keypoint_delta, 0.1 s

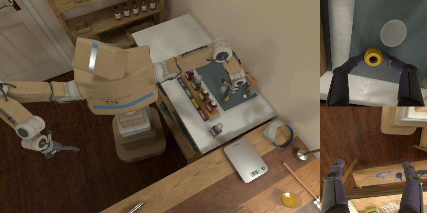R -522 960 191, 0 100 0, 97 0 25, 126, tips 0 -74 146, 0 74 147. L 449 1120 604, 0 100 0, 73 0 68, 37, tips 0 27 146, 0 -27 147. Base. Camera 1145, -1 90 43, 100 1 0

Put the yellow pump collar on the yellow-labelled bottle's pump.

R500500500 L500486501488500488511500510t500494498i500510497 B500500500
